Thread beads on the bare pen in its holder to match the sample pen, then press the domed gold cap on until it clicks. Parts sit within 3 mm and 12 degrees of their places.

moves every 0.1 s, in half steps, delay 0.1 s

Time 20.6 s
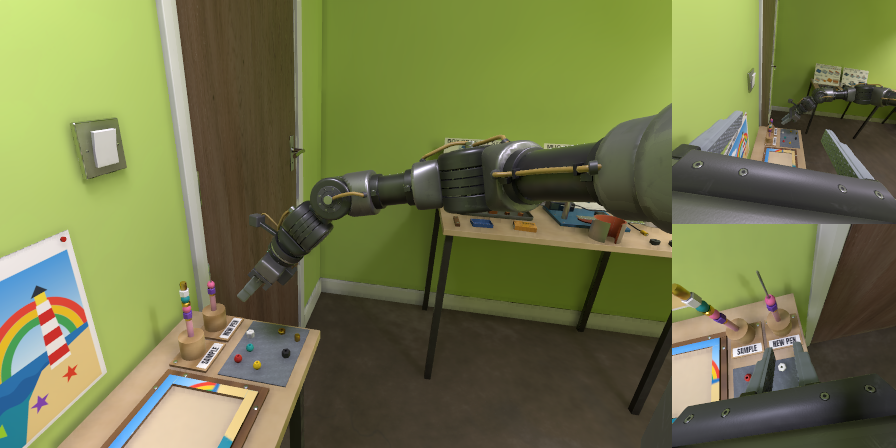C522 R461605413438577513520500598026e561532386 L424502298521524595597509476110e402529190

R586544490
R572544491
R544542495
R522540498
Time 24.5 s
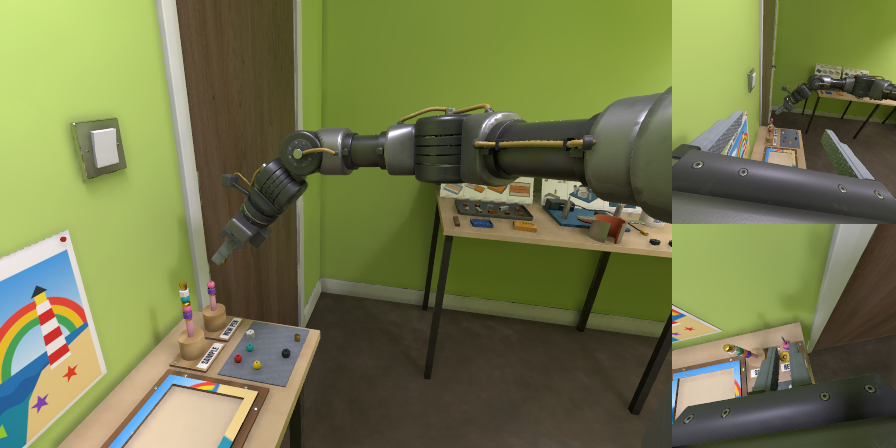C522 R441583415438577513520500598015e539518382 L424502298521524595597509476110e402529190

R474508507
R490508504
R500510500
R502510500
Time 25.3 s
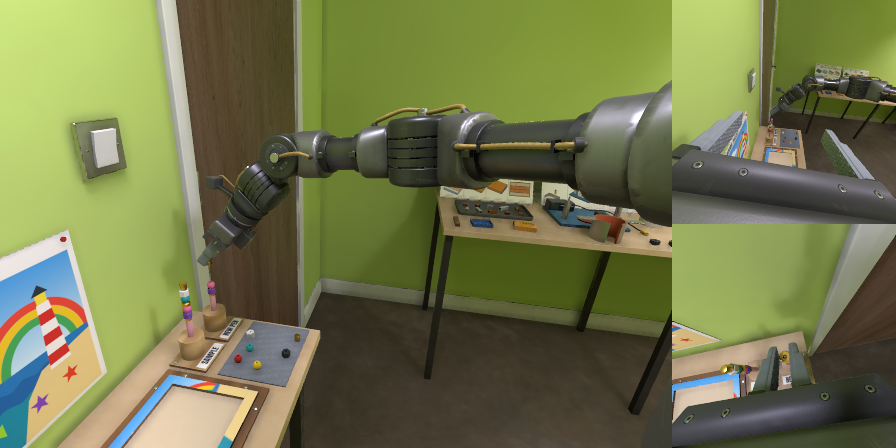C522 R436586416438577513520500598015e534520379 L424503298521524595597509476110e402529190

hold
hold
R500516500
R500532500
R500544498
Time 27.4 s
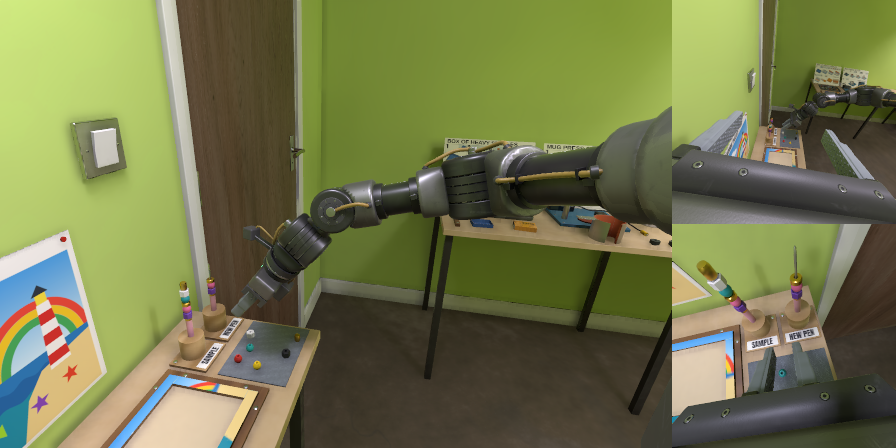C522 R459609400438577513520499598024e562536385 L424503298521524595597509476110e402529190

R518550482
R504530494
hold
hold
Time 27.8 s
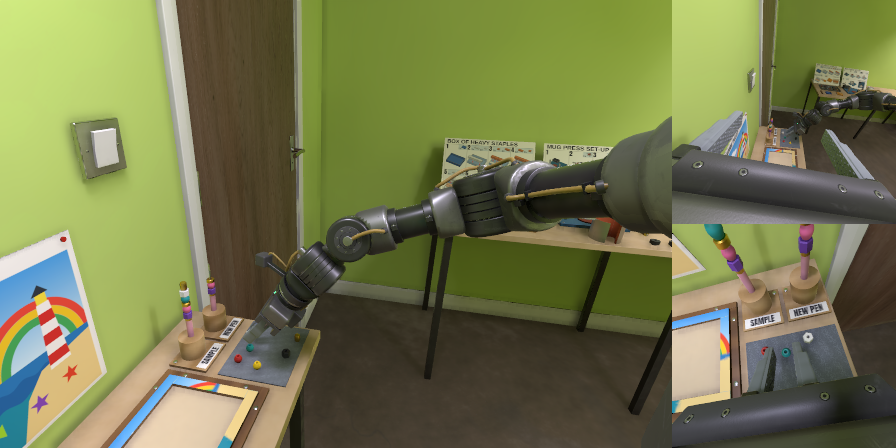C522 R462617397438577513520500598024e563540384 L424503298521524595597509476110e402529190

hold
hold
R492512502
R484524502500500502500
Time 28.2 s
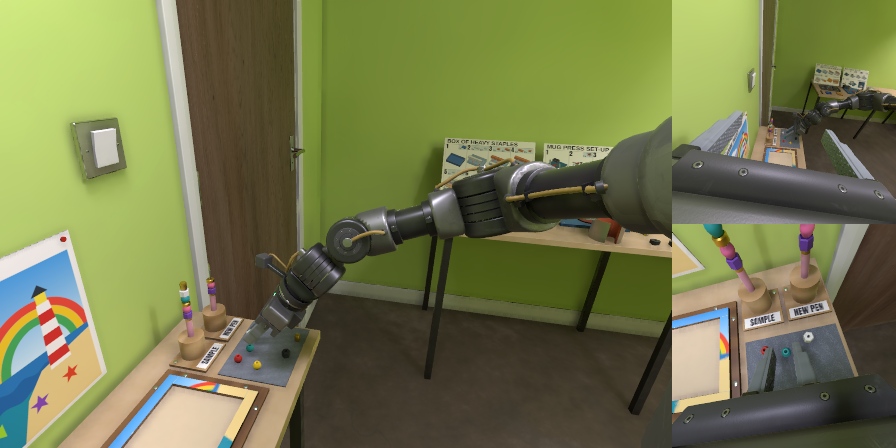C522 R462617397438577513520500598024e563540383 L424502298521524595597509476110e402529190

R484530500
R492526502
R496520502
R500520500
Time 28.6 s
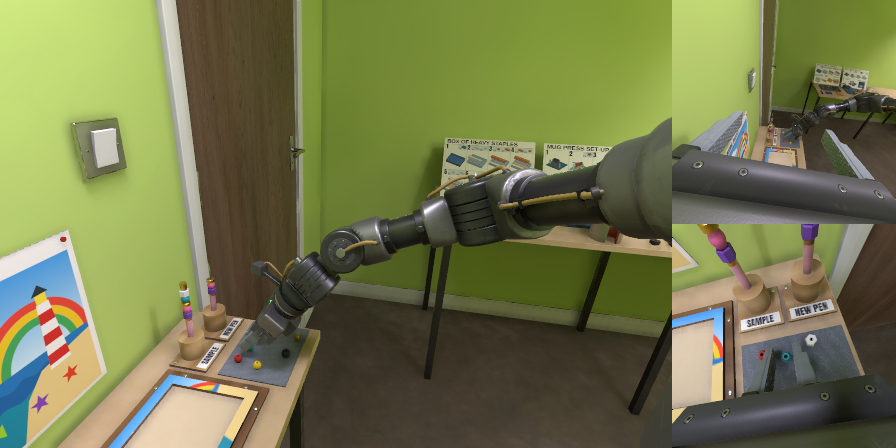C522 R459622397437577513520500598024e560543381 L424503298521524595597509476110e402529190

R500514500
R500506500
R500500500
hold
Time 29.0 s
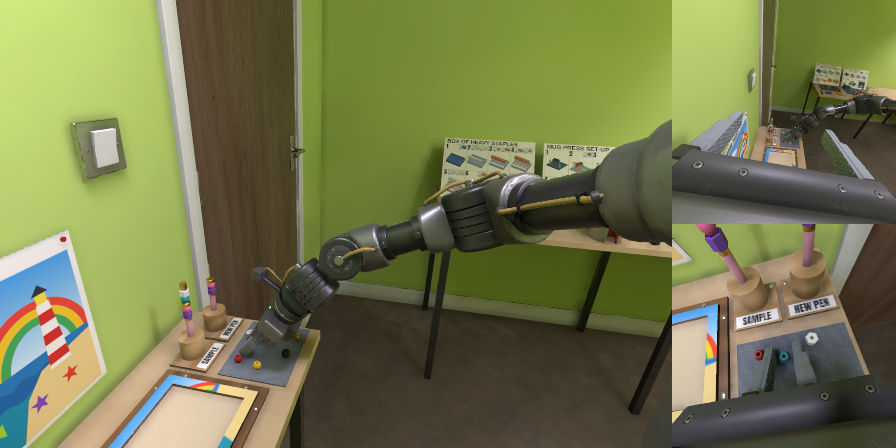C522 R459625397437577513520500598024e559544381 L424503298521524595597509476110e402529190

hold
R500500500500500500476
hold
hold
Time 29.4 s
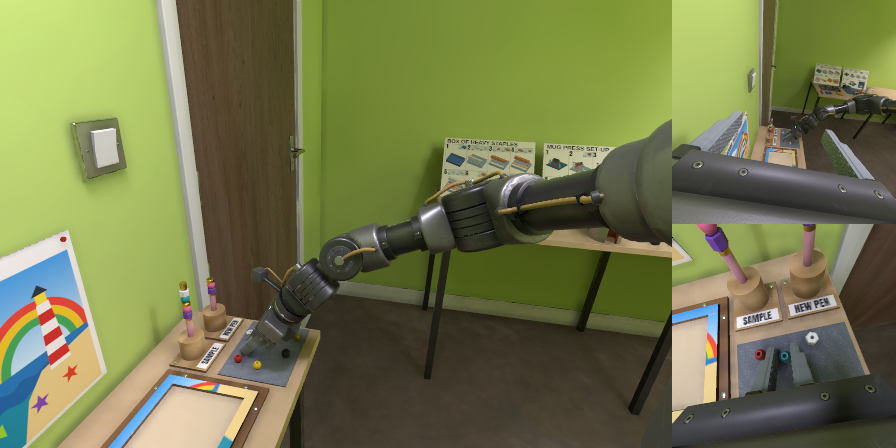C522 R459625397437577513520500598015e559544381 L424502298521524595597509476110e402529190

hold
R500488500
R500470500
R498446504
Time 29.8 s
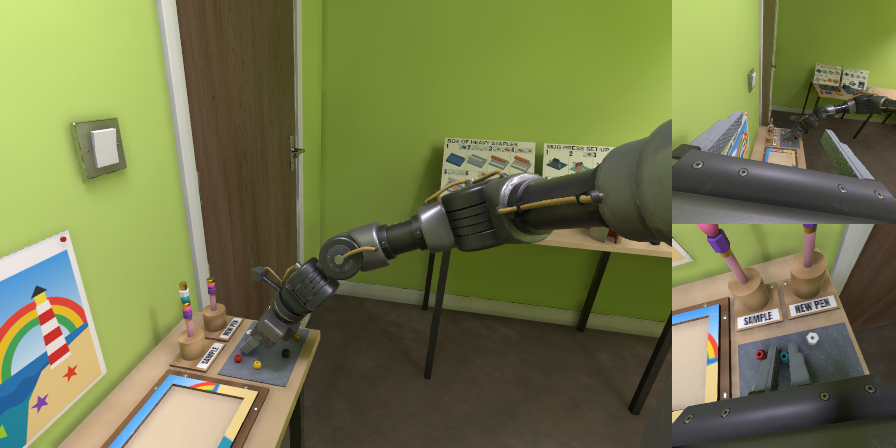C522 R459623397437577513520500598014e560543381 L424503298521524595597509476110e402529190

R492428510
R478414522
R467412533
R459410541
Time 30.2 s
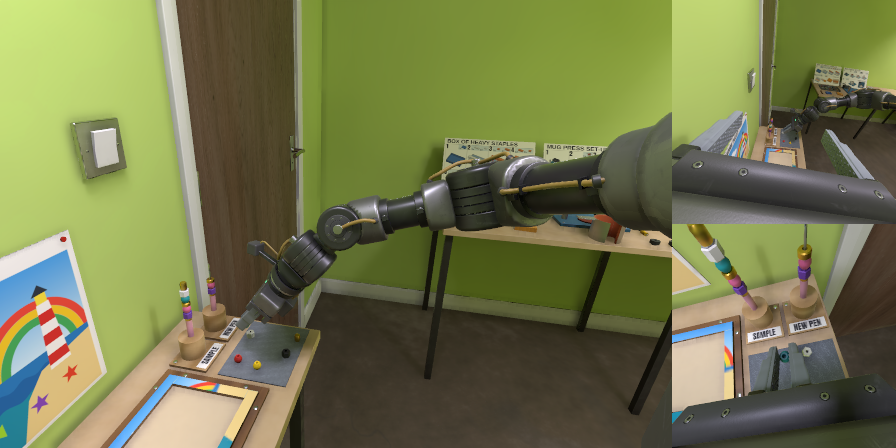C522 R456607401437576513520500598014e559535385 L424502298521524595597509476110e402529190

R459412545
R457410545
R459412545
R457424541
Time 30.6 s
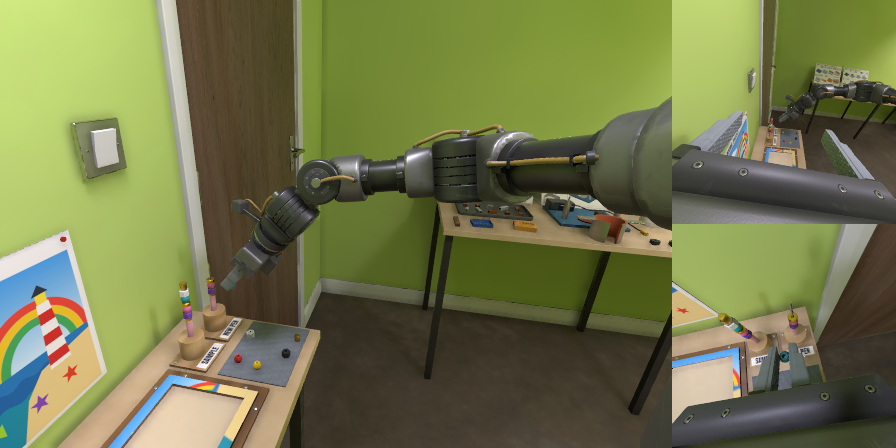C522 R447590410437577513520500598014e550525385 L424503298521524595597509476110e402529190

R453444535
R450472525
R454492519
R468504511
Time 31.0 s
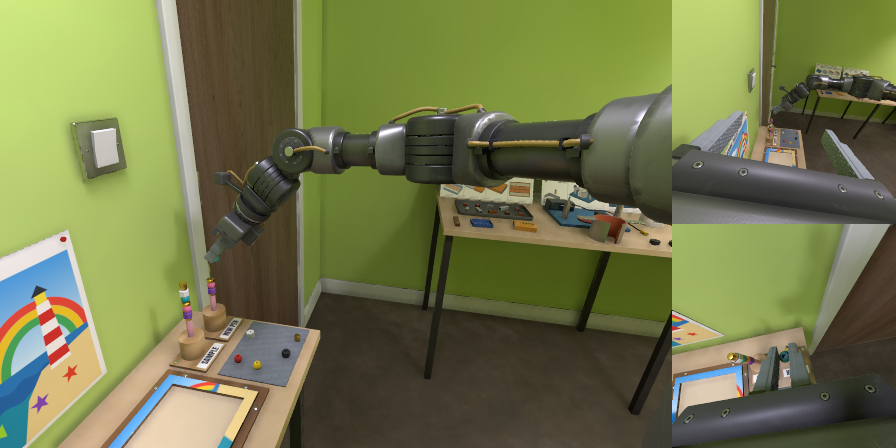C522 R438583415437577513520500598014e538519382 L424503298521524595597509476110e402529190

R484508504
R498510502
R502510500
R502510500
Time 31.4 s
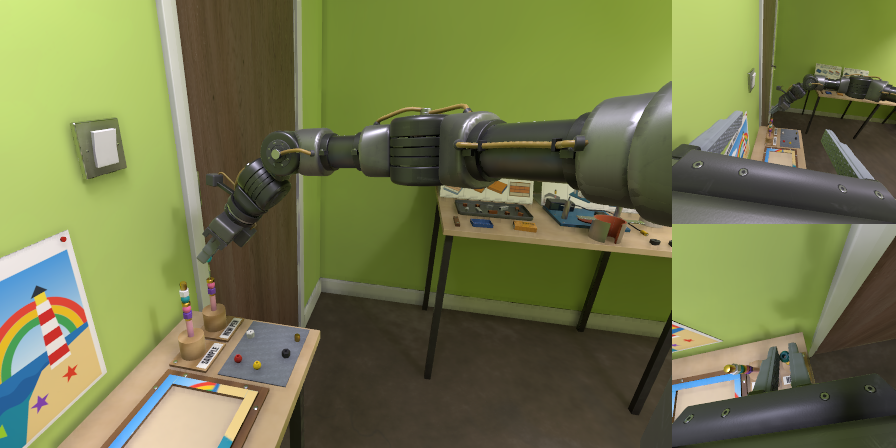C522 R436584416437577513520500598014e535520380 L424502298521524595597509476110e402529190

R500510500
R500508500
hold
hold
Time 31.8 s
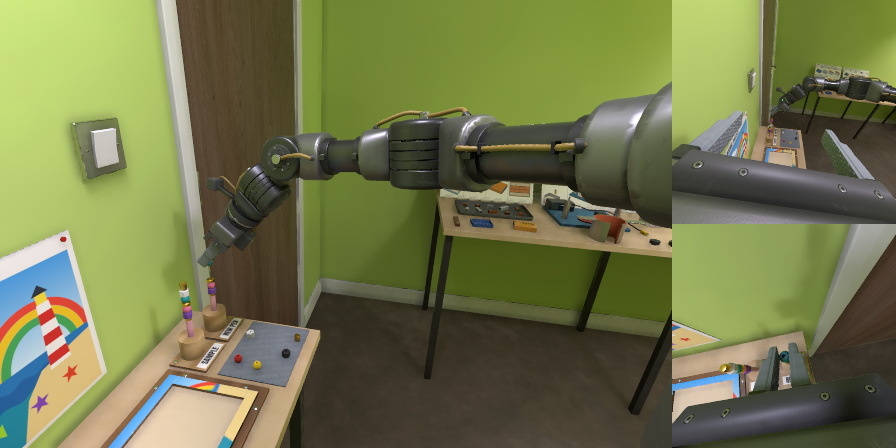C522 R436586416437577513520500598014e535521380 L424503298521524595597509476110e402529190

hold
R500520500
R500540500
R500546500
R500534500500500500511
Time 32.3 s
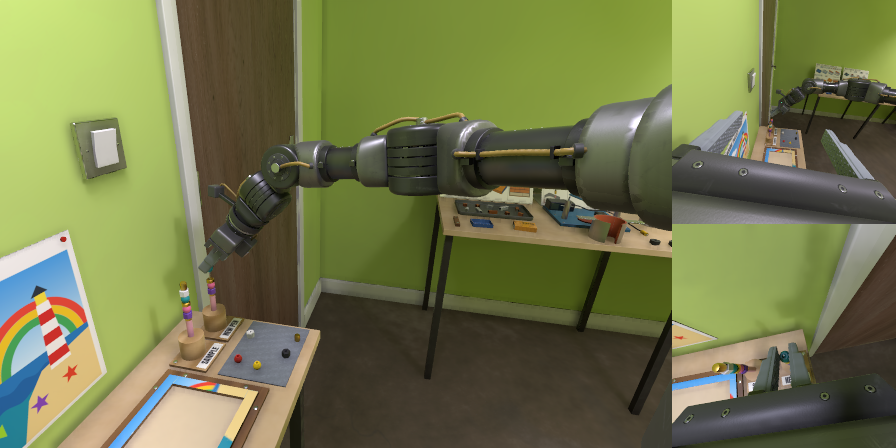C522 R436592416437577513520500598014e533524378 L424503298521524595597509476110e402529190

R500516500
hold
hold
R504500500
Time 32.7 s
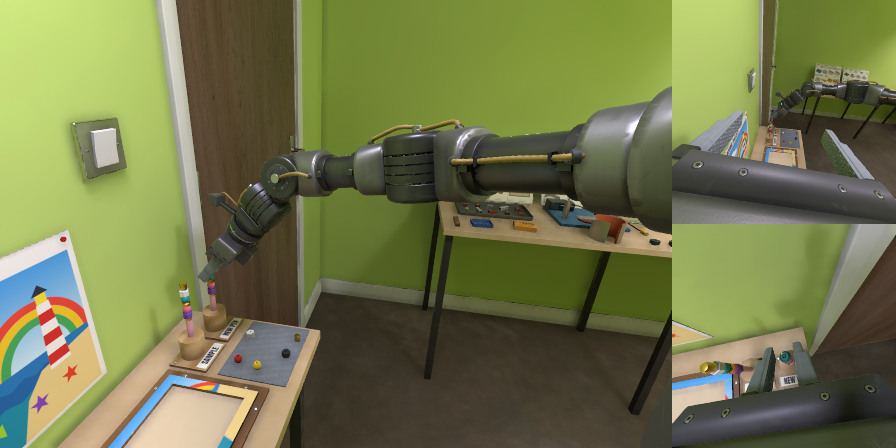C522 R436594416437577513520500598025e533525378 L424502298521524595597509476110e402529190

R518498496
R538498491
R560514485500498500500
R572536479500494500500
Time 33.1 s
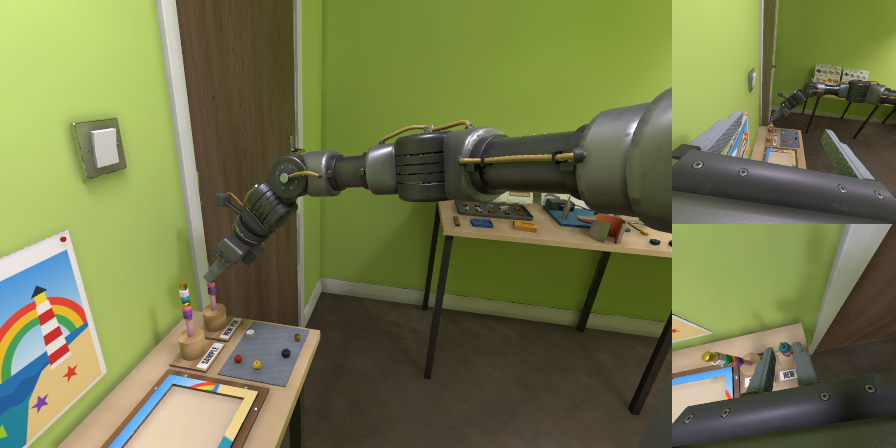C522 R443594414437577513520500598025e542526382 L424503298521524595597509476110e402529190

R573560473500490502500
R567572471500488504500
R558576475500488502500
R548572479500490502500
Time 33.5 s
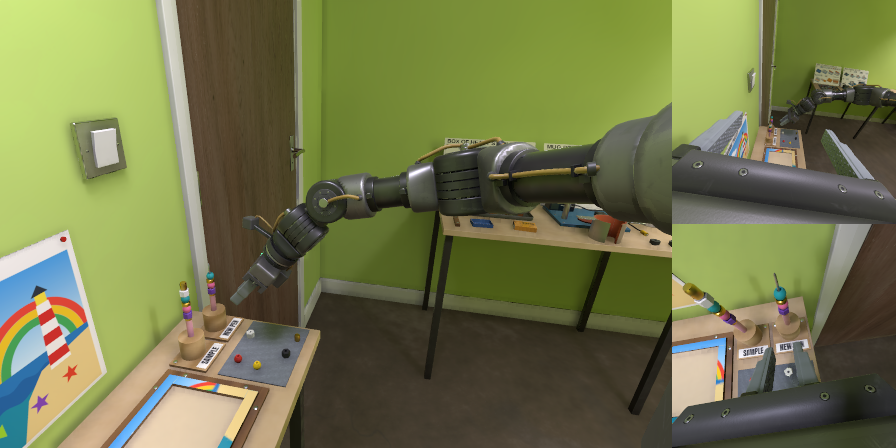C522 R456607409436576509513500599025e557534384 L424503298521524595597509476110e402529190

R530560485500492502500
R514546494
R502526498
R500510498500498500500
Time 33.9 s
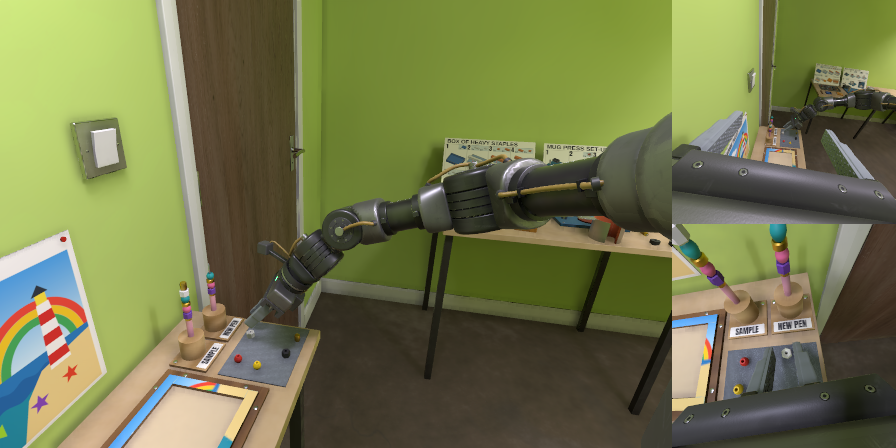C522 R460617408435575506510500600025e559539383 L424502298521524595597509476110e402529190

hold
hold
hold
hold
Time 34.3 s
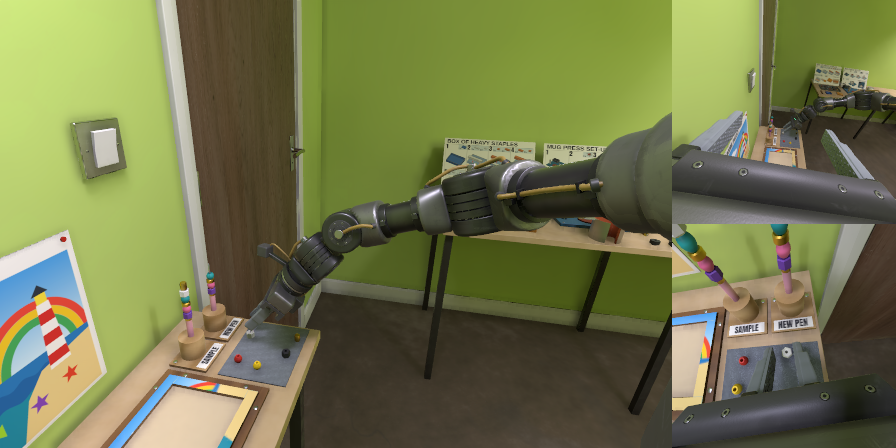C522 R460617408435575506509500600025e559539383 L424502298521524595597509476110e402529190

hold
R492512502
R486524504
R486530502
R490526502
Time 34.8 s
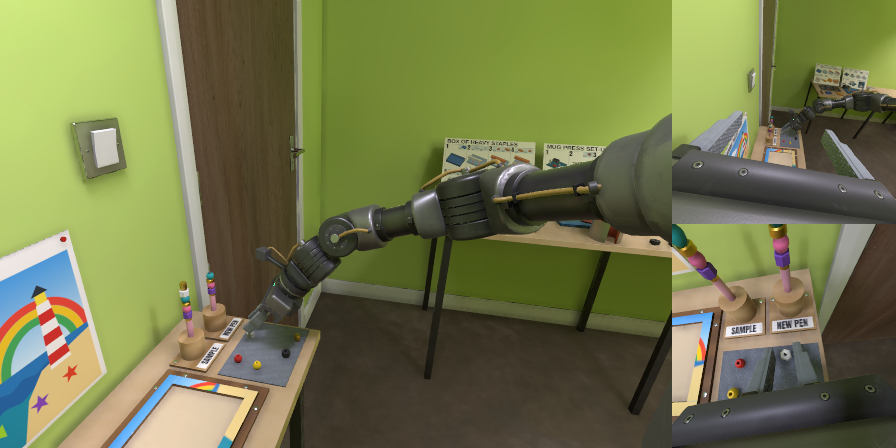C522 R458621408435575506509500600025e555541381 L424503298521524595597509476110e402529190

R496522500
R500520498
R502512500
hold
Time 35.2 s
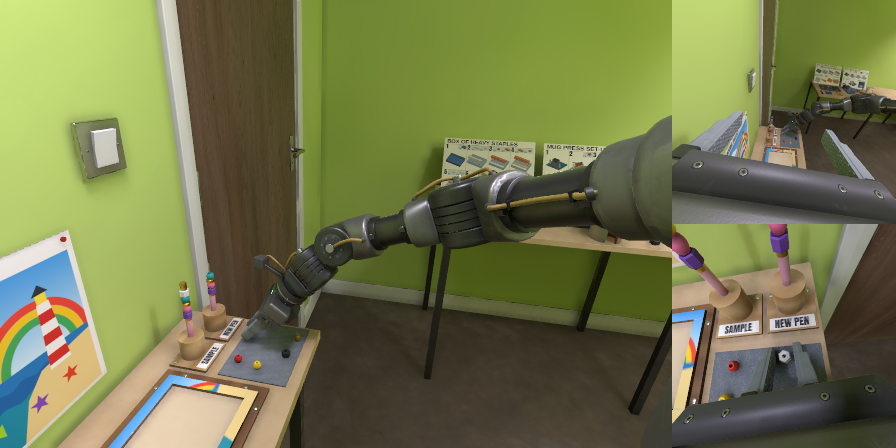C522 R458625408435575506509500600025e553543380 L424502298521524595597509476110e402529190

hold
hold
R500500500500500500475
hold
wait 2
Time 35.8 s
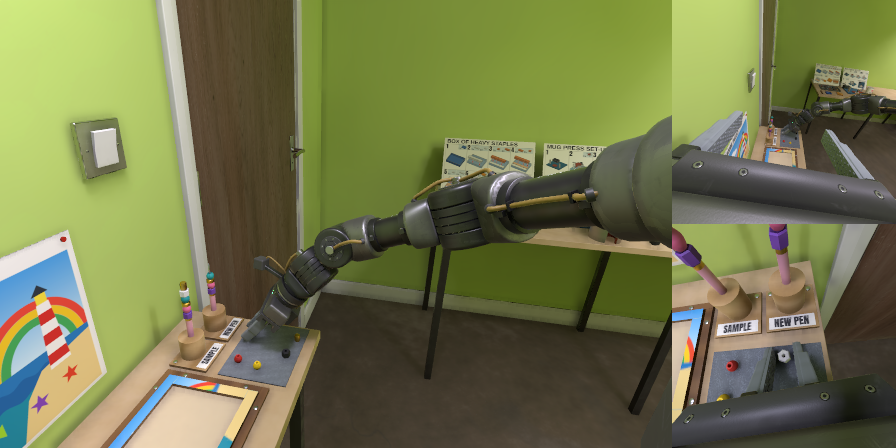C522 R457625408435575506509500600015e553543380 L424502298521524595597509476110e402529190

hold
hold
R500488500
R500468500
R496438502
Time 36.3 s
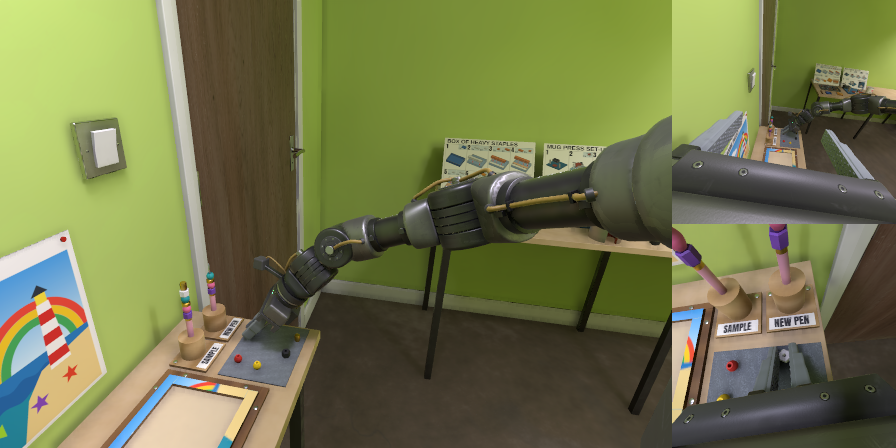C522 R457623408435575506509500600015e554542381 L424503298521524595597509476110e402529190

R486414506500502500500
R474400511500506500500
R462392517498508500500
R456392519498510500500
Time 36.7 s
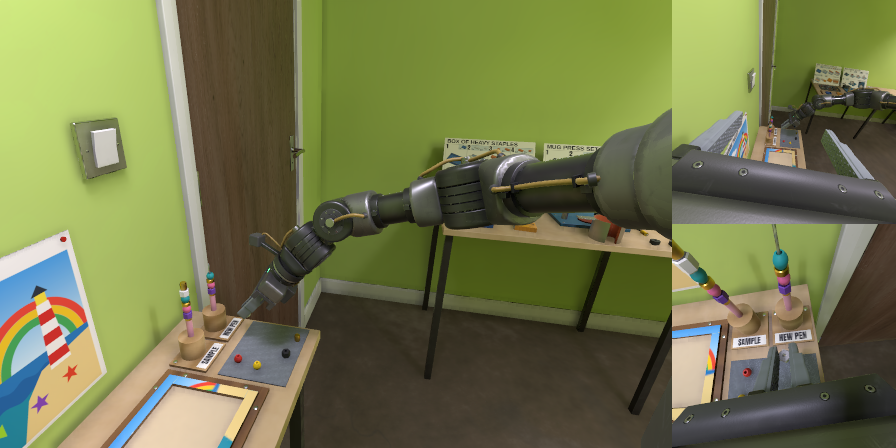C522 R454607410435575508512500599015e555533384 L424502298521524595597509476110e402529190

R452390521500510500500
R452404521500510500500
R448422519500508500500
R448452515500506500500
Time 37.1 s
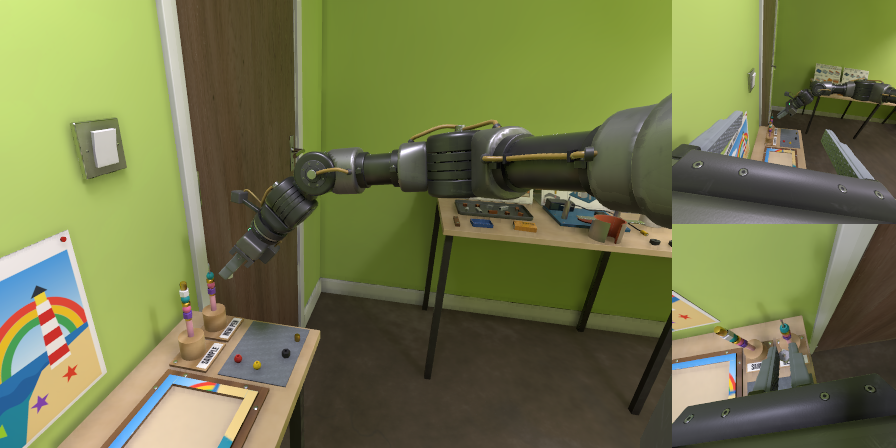C522 R445587414435575512518500598015e546522384 L424502298521524595597509476110e402529190

R450480513
R464502511
R482508504
R496508502
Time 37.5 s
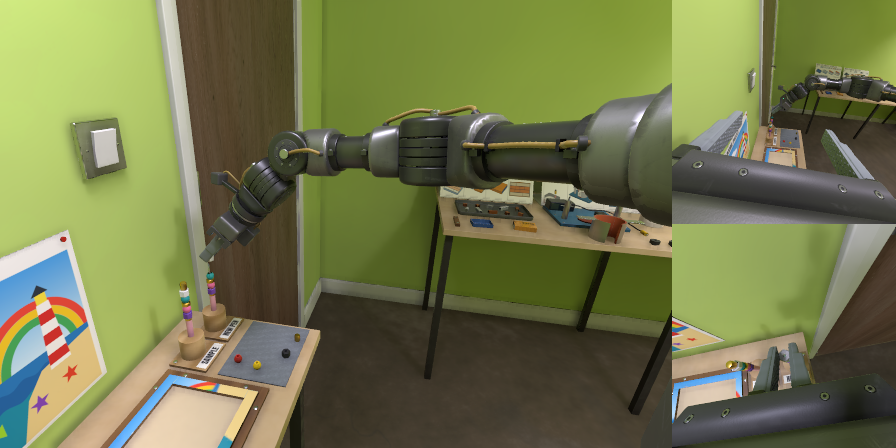C522 R436583416436575513520500598015e536520381 L423503298521524595597509476110e402529190

R502510500
R500510500
R500510500
R500508500
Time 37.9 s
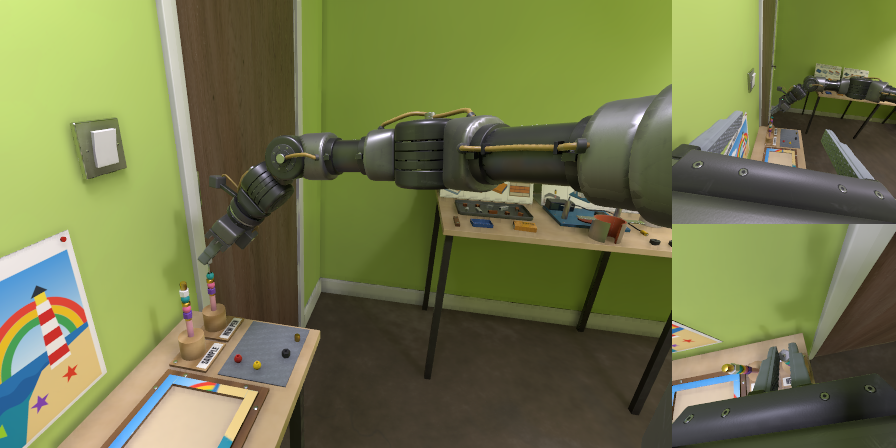C522 R436585416435575513520500598015e536521380 L424502298521524595597509476110e402529190

hold
hold
hold
R500512498
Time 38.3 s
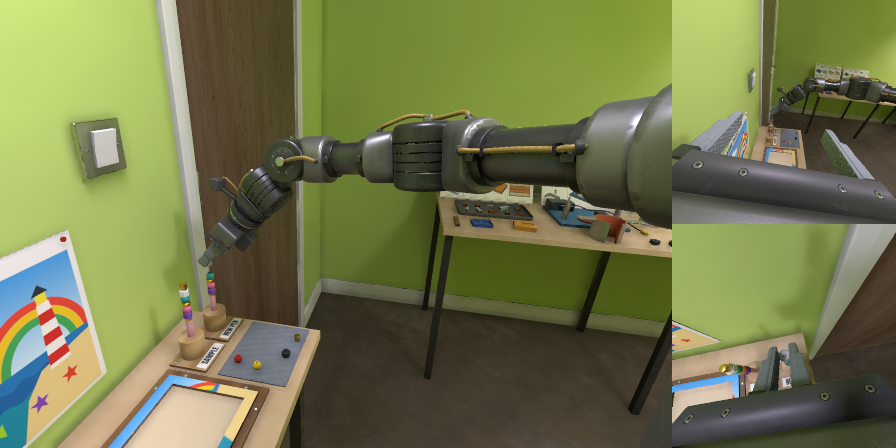C522 R436586416435575513520500598015e536522380 L424502298521524595597509476110e402529190

R500522498
R500526498
R500516500500500500510
R500510500500500500507
